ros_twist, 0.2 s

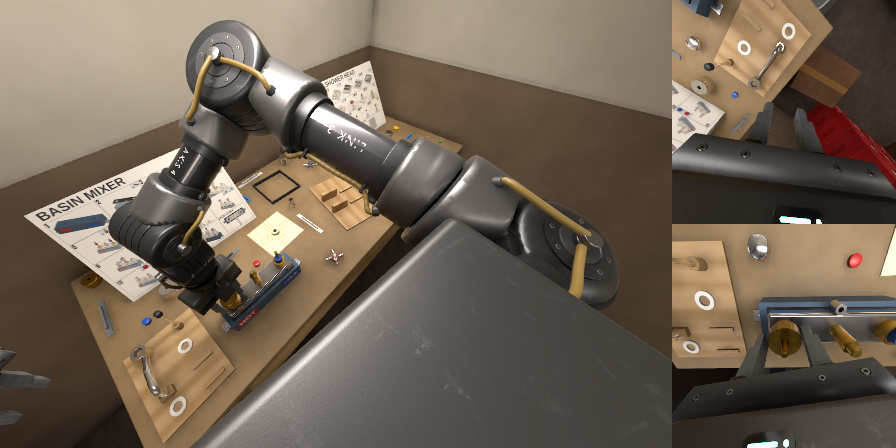R 419 27 101, 0 0 -100, 36 -93 0, 47. L 400 301 233, 1 0 -100, -57 82 0, 31. Base. Camera 107 -48 644, 47 -40 -79, -65 -76 0

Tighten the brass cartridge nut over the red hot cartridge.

right_twist: {linear: {x: 0.003, y: -0.003, z: 0.000}, angular: {x: 0.00, y: 0.00, z: 2.22}}
right_gripper: {position: 0.047}
left_twist: {linear: {x: 0.000, y: 0.000, z: 0.000}, angular: {x: 0.00, y: 0.00, z: 0.00}}
left_gripper: {position: 0.031}
cmd_vel: {linear: {x: 0.000, y: 0.000}, angular: {z: 0.00}}
